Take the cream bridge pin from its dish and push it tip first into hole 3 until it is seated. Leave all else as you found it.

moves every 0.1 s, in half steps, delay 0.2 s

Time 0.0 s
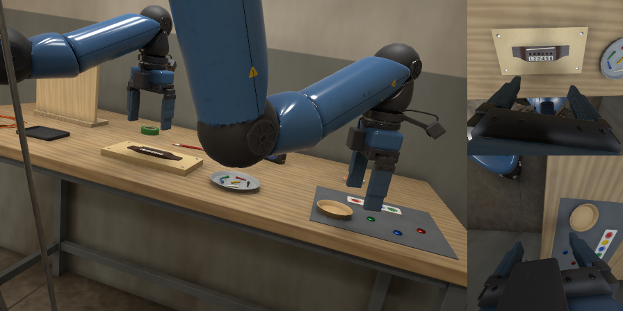C515 R568550397504600503504497600094e505518352 L456545459502600502587499451094e405512400

hold
R497500503500504500500 L495504497
R492502507501508503494 L484510492500498500500
R483504512505518504500 L469518486499496502500
R474506519506532507488 L455526479497494501500
R463508527506546511500 L444532474497494503500
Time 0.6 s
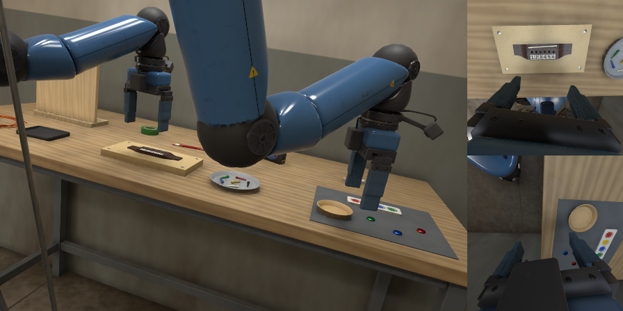C515 R567551399502600505511495599088e504518352 L452547457502600502588500452094e403514398

R457510535506558516493 L439534470497494503500
R454510538505568518500 L440532468497492503500
R453510540503572521494 L443530467497492503500
R454510538502574525500 L442526463497492503500
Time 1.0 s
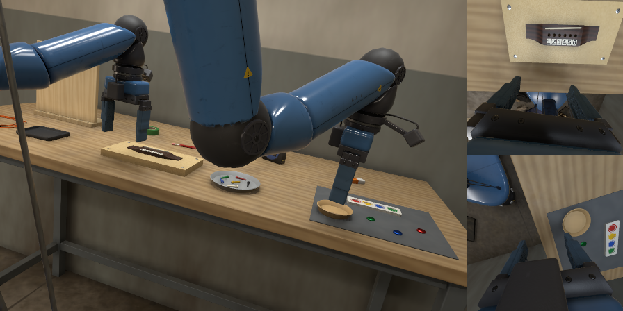C515 R558553406494599509552495585075e502519353 L440554451500600500590500457094e394519390

R456510535499574526495 L443524461497492503500
R456510533494572528500 L443522461497494503500
R456510533491572529495 L444520459497494503500
R459508532488572530500 L455516464497494503500
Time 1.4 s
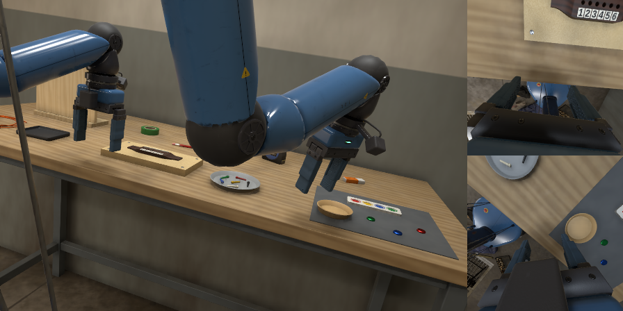C515 R549555413484598514586507551064e501519353 L429559444499600498592500462094e387521382

R460508530486570531494 L470512473
R460508530481568531500 L483506485499498502500
R460508530479568532495
R460508530474568532500
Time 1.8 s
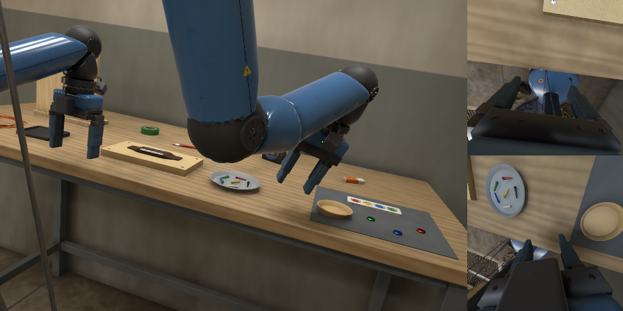C515 R539557421469593517594533492053e502518356 L420563437497600496594501465094e380523373

R460508530470564532495
R459506532468562531500
R458506529465562532494
R458508529459560532500
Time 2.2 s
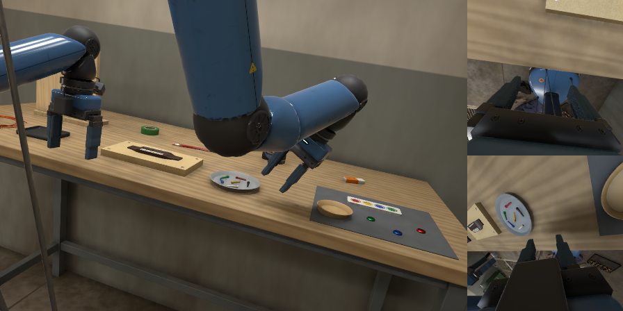C515 R530559428455588516568545442043e503516360 L420563437497600496594501465094e381523373

R458508529455556530494
R457508531454552529500
R457508531452548528496
R461506528456538524500
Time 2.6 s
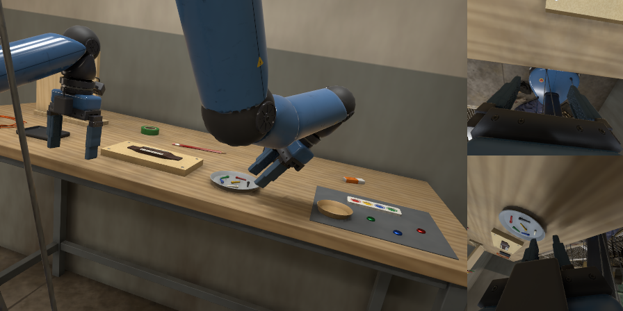C515 R520561435440580510525531408031e505514366 L420563437497600496594501465094e381523373

R466504522463528518500
R475502515472520513500
R484500510481512509500
R491500505489506504500
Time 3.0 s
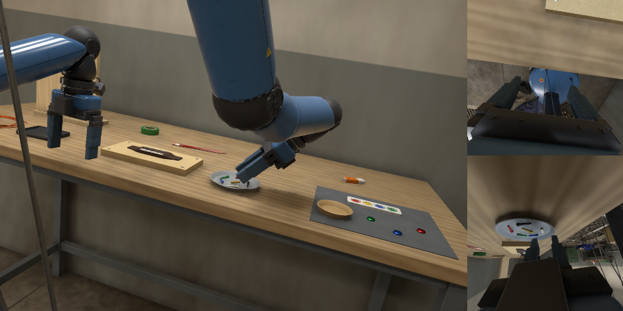C515 R513562440431572503500504400027e508509373 L420563437497600496594501465094e381523373

hold
hold
R500500500502498501483
R500506500
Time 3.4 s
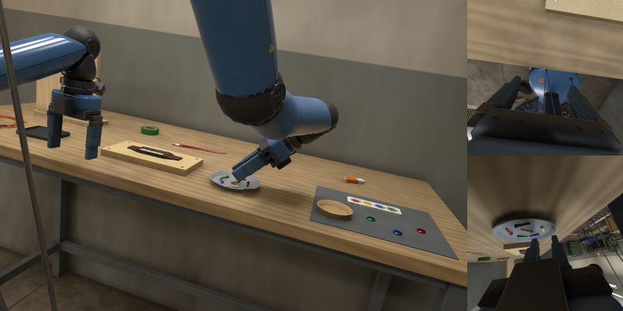C515 R512562441429571502497499400027e508509375 L420563437497600496594501465094e381523373

R502510501
R502514501501500498500
R502516501501498498500
R500514500
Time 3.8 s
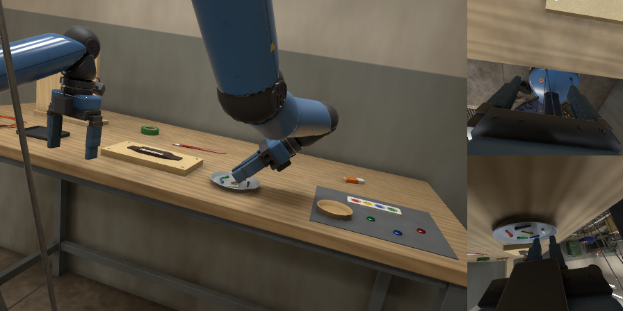C515 R512564441429570501498500400012e508508375 L420563437497600496594501465094e381523373

R500512500
R500510500
R500508500
hold
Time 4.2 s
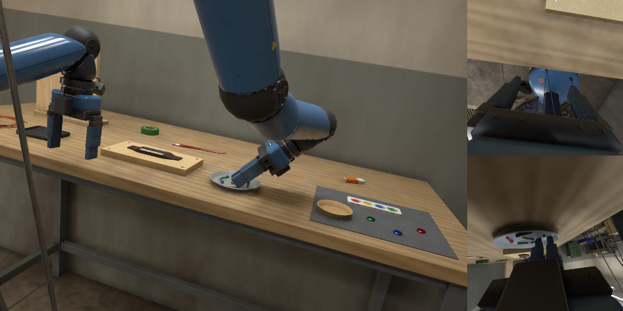C515 R512567441429571501499500400010e509507376 L420563437497600496594501465094e381523373

hold
R500500500500500500490
hold
hold
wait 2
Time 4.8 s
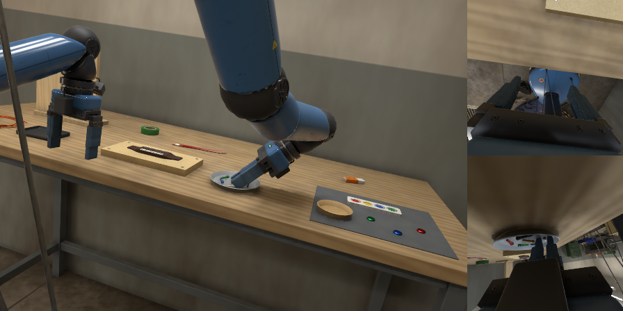C515 R512568441429571501499500400010e509507377 L420563437497600496594501465094e381523373

hold
R499498497
R499492497
R500484500
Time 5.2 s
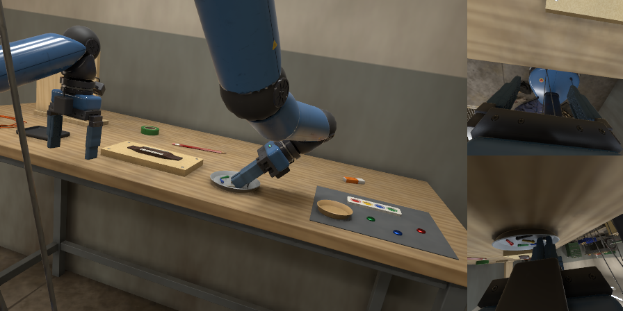C515 R512568441429571501499501400006e509507377 L420563437497600496594501465094e381523373

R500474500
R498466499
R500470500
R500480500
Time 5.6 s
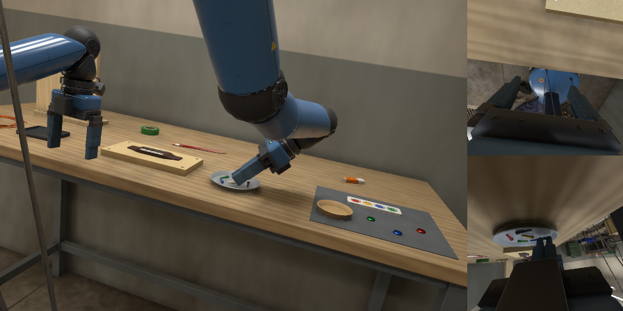C515 R512565441429571501499501400006e508508376 L420563437497600496594501465094e381523373

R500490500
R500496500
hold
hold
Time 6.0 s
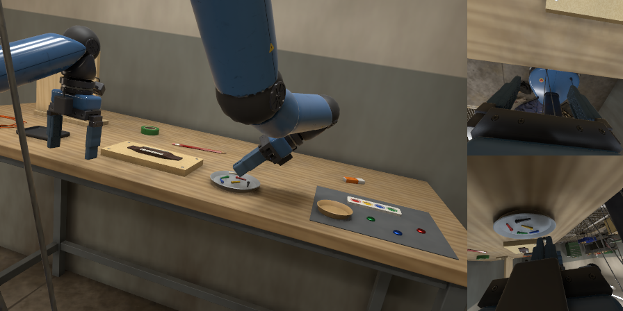C515 R512560441429571501499500400006e508508375 L420563437497600496594501465094e381523373

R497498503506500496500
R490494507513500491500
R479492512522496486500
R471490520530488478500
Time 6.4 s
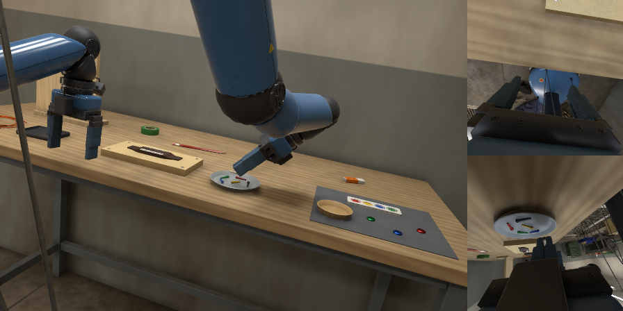C515 R512560441430572502499502400006e507509375 L420563437497600496594501465094e381523373

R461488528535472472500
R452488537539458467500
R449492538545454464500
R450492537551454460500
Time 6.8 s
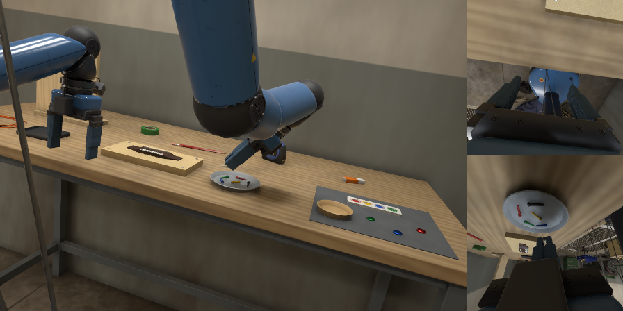C515 R505558446444582512517525405006e498514370 L420563436497600496594501465094e381523373

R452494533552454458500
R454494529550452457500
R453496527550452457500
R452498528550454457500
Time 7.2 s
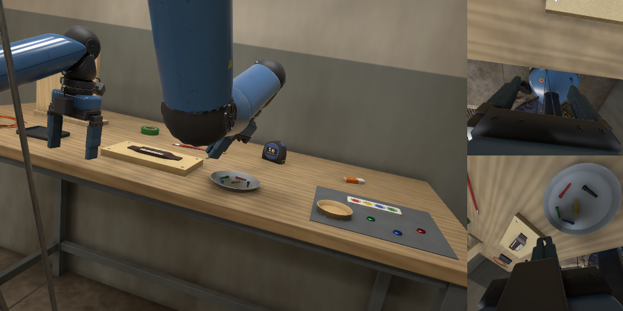C515 R495556454462589525554544428006e490517365 L420563437497600495594501465094e381523373

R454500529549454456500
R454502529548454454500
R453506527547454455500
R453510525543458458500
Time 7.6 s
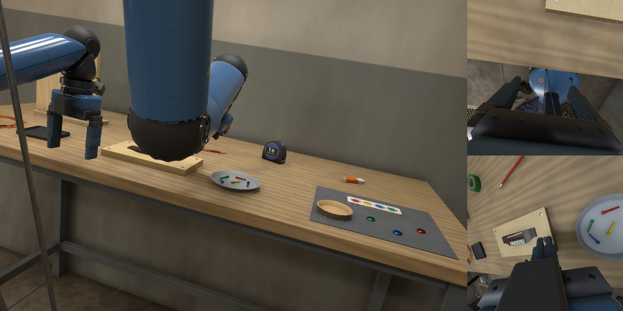C515 R483556461480584550590536476006e482522353 L420563437497600496594501465094e381523373

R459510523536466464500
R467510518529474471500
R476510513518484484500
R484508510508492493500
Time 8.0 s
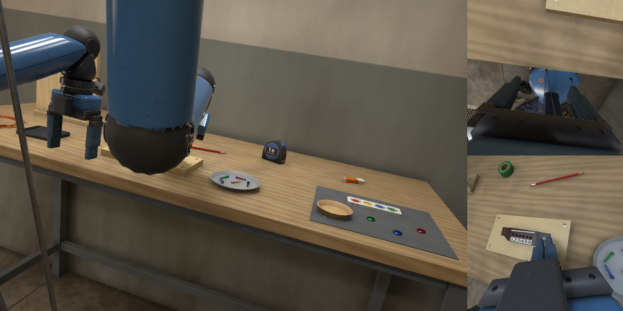C515 R475557466486573567599511508006e480523347 L420563437497600496594501465094e381523373

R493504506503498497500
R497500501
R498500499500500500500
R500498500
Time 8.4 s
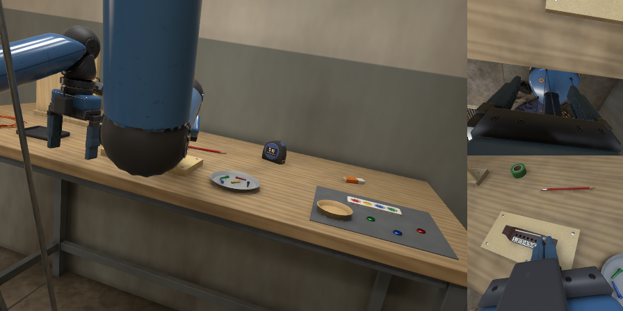C515 R471559468487567573599502517006e479523346 L420563437497600496594501465094e381523373

hold
R493500501
R483500503503500499500
R470498508503498497500
R457498511503496497500
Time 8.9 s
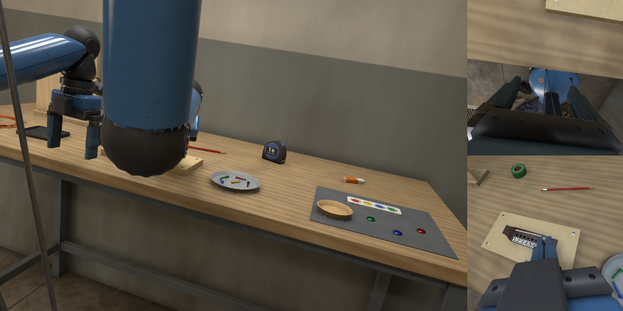C515 R470559468487568573599502517006e479523346 L420563437497600496594501465094e381523373

R450498512504496500500
R451500511504498500500
R465504508503498499500
R482508505
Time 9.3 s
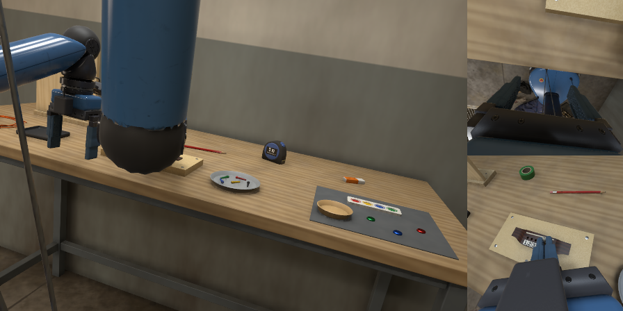C515 R462559471486566574598500519006e478523347 L420563437497600496594501465094e381523373

hold
R500504500
R501504498
R501504498
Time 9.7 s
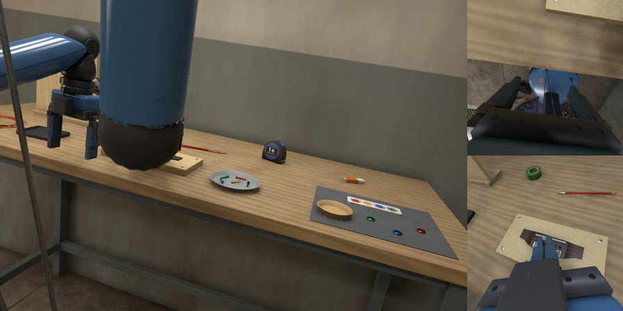C515 R457560472486565575598499520006e477522349 L420563437497600496594501465094e381523373

R500506500
R500506500
R500504500
hold
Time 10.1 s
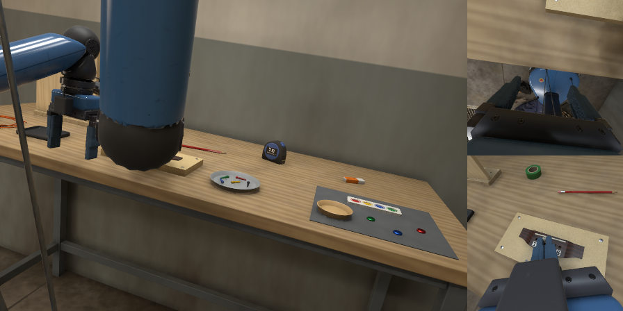C515 R457561472486565575598499520006e477522349 L420563437497600496594501465094e381523373

hold
R501500498
hold
hold
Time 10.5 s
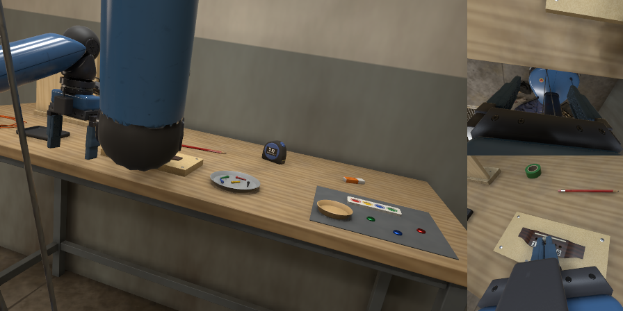C515 R457562472486565575598499520006e477522349 L420563437497600496594501465094e381523373

R501500498495500497505
R501502498488500497500
R500502500486502498500
R500502500484502497500
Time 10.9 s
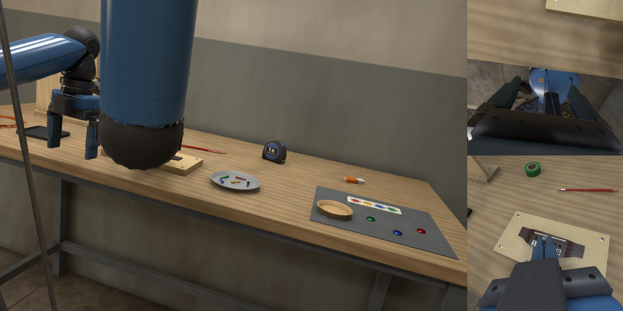C515 R457562472486567573598499520006e477522349 L420563437497600496594501465094e381523373

R501500498482500496500
R501502498482500496500
R501502498482500496500
R501502498482500496500
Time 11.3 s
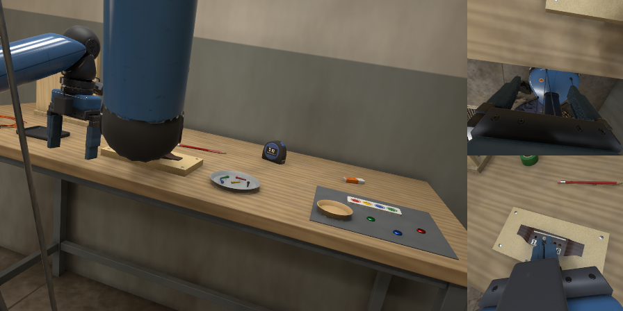C515 R457562471489577563598499519006e476521355 L420563437497600496594501465094e381523373

R501502498482500496500
R501504498482500496500
R501504498486500498500
R501506498490500498500
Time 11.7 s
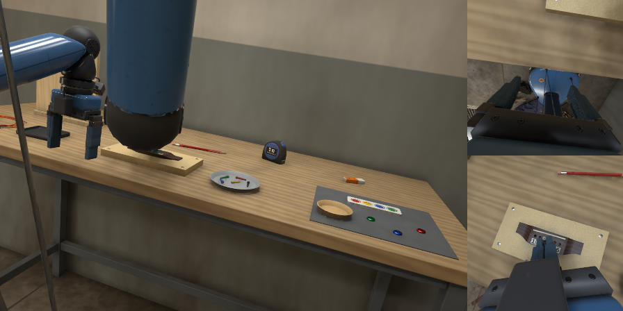C515 R457562471491584554598499519006e475520360 L420563437497600496594501465094e381523373

hold
R500504500498500499510
R500500500500500500508
hold
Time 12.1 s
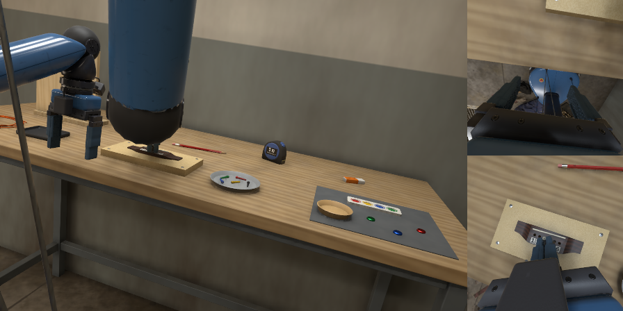C515 R457563471492587549598499519006e474518364 L420563437497600496594501465094e381523373

hold
hold
R498496504
R498490508499500502500
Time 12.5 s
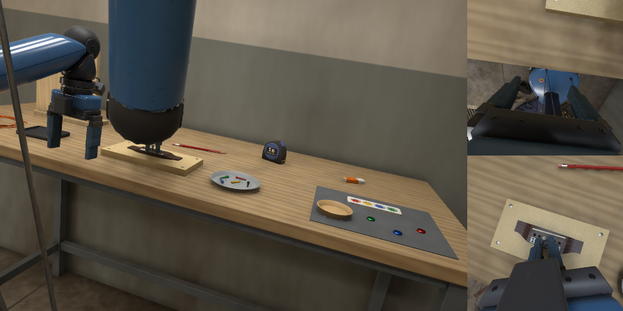C515 R457563471492587549598499519014e474519363 L420563437497600496594501465094e381523373

R498482514499502502500
R497480516
R497482512
R498486508
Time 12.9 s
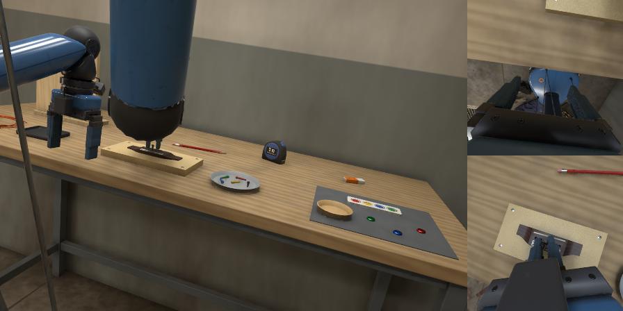C515 R457561473491587549598500519014e474518365 L420563437497600496594501465094e381523373

R498492504
hold
R500500500499500502496
hold
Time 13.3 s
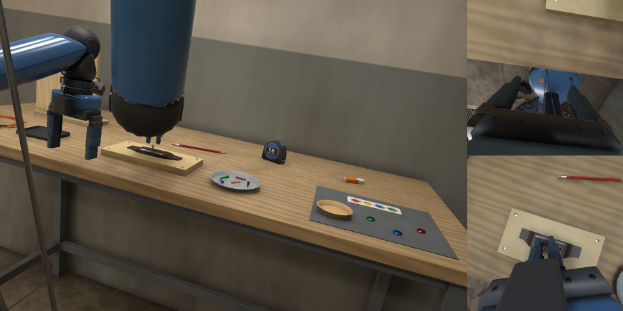C515 R456558475491587548598499518014e474517368 L420563437497600496594501465094e381523373

R500498500500500500496
hold
R500500500500500500497
hold
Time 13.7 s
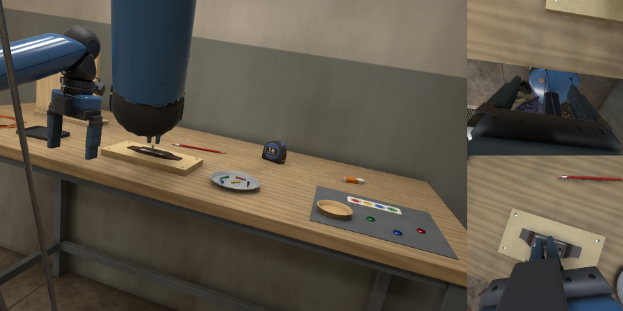C515 R456558475491587548598500519010e474517368 L420563437497600496594501465094e381523373

hold
R500498500500500500497
hold
hold
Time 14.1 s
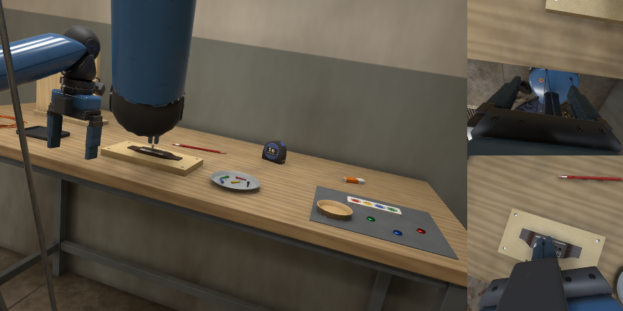C515 R456558475491587548598500519000e474517368 L420563437497600496594501465094e381523373

R500500500
R500504500
R501508498
R501510498
R500510500
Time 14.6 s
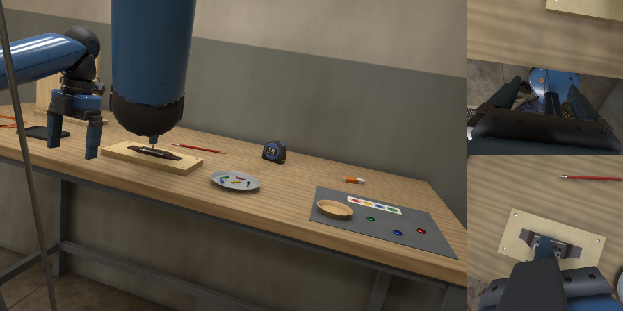C515 R456559475491587548598500519000e474517368 L420563437497600496594501465094e381523373

R500510500
R500512500
R501516498
R501520498
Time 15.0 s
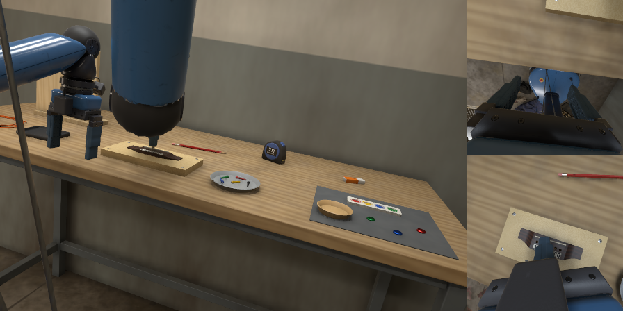C515 R456560475491587549598500519000e474517368 L420562436497600496594501465094e381523373

R501522498
R501524498498500499500
R500520500
R500522500
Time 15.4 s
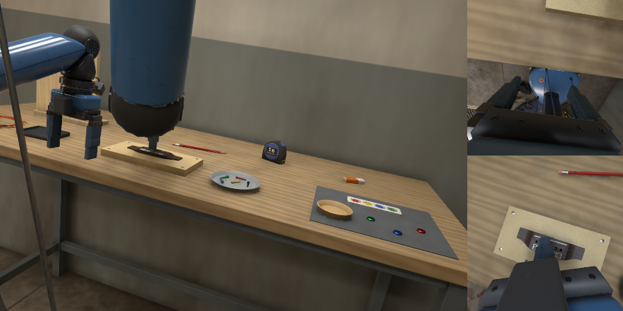C515 R456562475491587549598500519000e474517367 L420563436497600496594501465094e381523373

hold
hold
hold
R502512501
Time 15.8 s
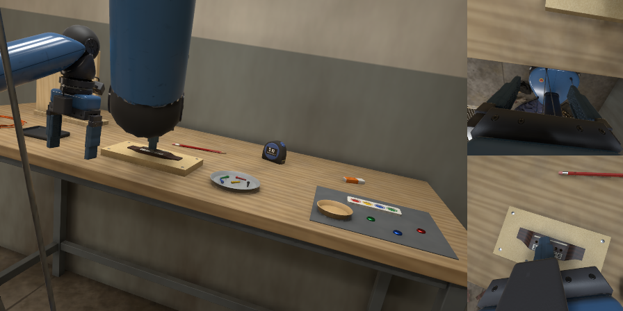C515 R456562475491586550598500518000e474517367 L420562436497600496594501465094e381523373

R501500498497500501528
R503476495
R504452486498500499540
R505448465500500500540
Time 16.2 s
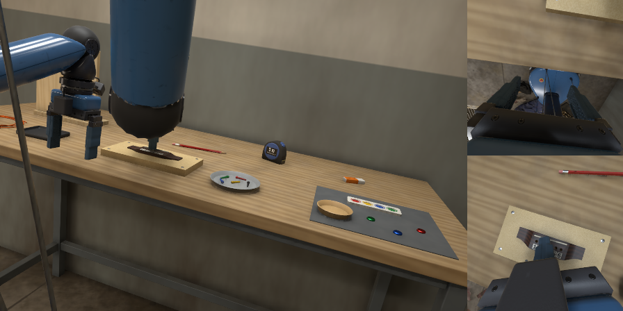C515 R456562474490587549598500519000e474517367 L419563437497600496594501465094e381523373

R508458444500500500540
R510468436500500500540
R509474442500500500540
R508484458500500500538
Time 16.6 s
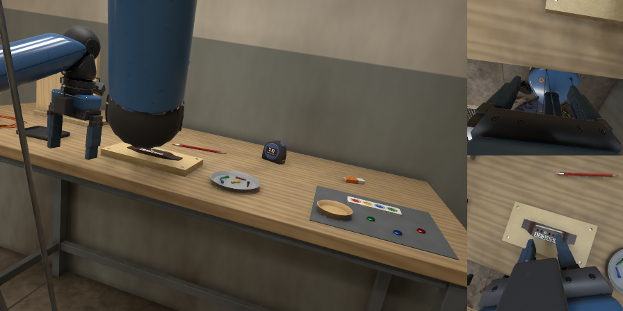C515 R458551464491587549598500519057e475520359 L420562436497600496594501465094e381523373

R505490474
hold
hold
R500500500
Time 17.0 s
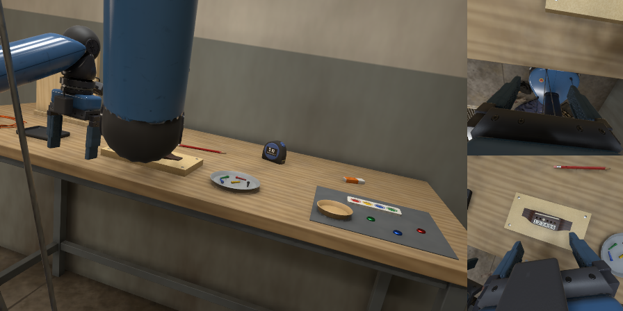C515 R459548457491587549598500518094e476521354 L420563437497600496594501465094e381523373

hold
hold
hold
hold
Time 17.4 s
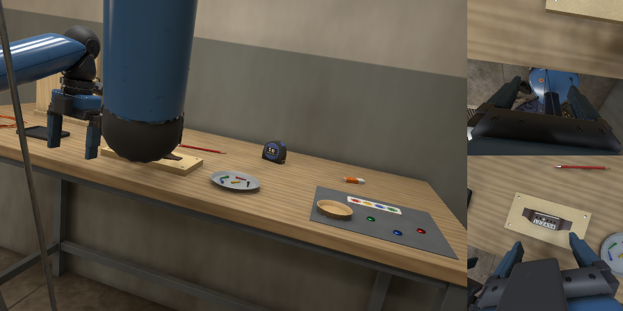C515 R459548457491587549598500519094e476521353 L420563437497600496594501465094e381523373

hold
hold
hold
